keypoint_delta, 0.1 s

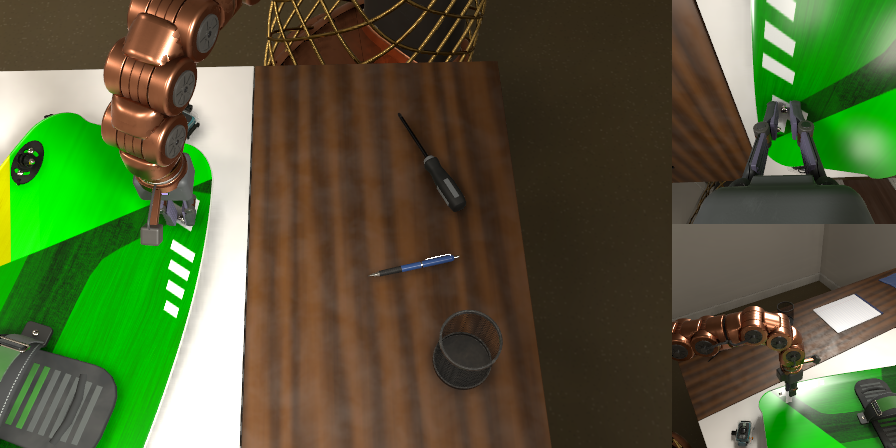R -239 1015 540, 0 100 1, -100 0 2, 15. Camera 1082, -1 89 46, 100 1 0

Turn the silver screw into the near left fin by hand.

R500499500500500507501500493
